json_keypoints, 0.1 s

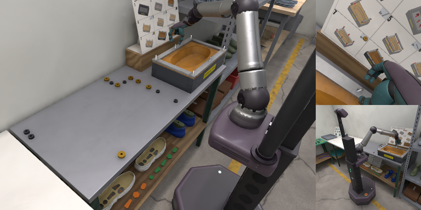R 622 -325 976, 2 -1 -100, 100 2 2, 39, tips 15 20 125, 24 73 125, 7 73 126, -10 41 63, -22 40 57. Base. Camera 0 777 1509, 42 -65 -64, -81 -59 7
{"arm": {"points": [619.2, -323.5, 1096.3, 592.3, -325.8, 975.7, 651.0, -324.8, 976.9], "thumb": [15.4, 19.7, 124.6], "index": [23.8, 73.2, 125.2], "middle": [6.5, 73.5, 125.6], "ring": [-9.7, 40.9, 62.8], "little": [-22.0, 40.5, 56.5]}, "base": [0.0, 0.0, 0.000]}

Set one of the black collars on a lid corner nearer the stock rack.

{"arm": {"points": [619.4, -323.5, 1096.8, 592.9, -325.8, 976.2, 650.6, -324.6, 977.4], "thumb": [15.4, 20.7, 124.6], "index": [23.8, 73.0, 125.2], "middle": [6.5, 73.7, 124.9], "ring": [-9.6, 40.9, 65.6], "little": [-21.6, 39.8, 57.9]}, "base": [0.0, -0.1, -0.001]}
